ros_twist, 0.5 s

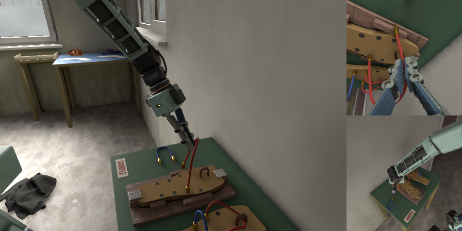R 548 258 887, 44 -25 -86, 49 87 0, 5. Base. Camera 478 -281 1251, 3 90 -44, 100 -4 0

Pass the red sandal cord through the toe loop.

twist: {linear: {x: 0.044, y: -0.069, z: 0.066}, angular: {x: 0.45, y: 0.63, z: -0.45}}
gripper: {position: 0.000}
cmd_vel: {linear: {x: 0.000, y: 0.000}, angular: {z: 0.000}}
